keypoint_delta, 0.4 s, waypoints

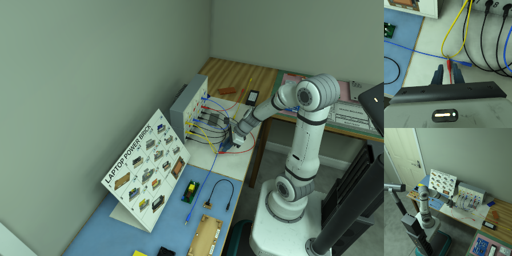R 151 916 841, -49 87 2, 4 0 100, 23. Base. Camera 965, -1 68 73, 100 1 0

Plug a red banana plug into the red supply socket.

R491535505498497496495497496 B500500500
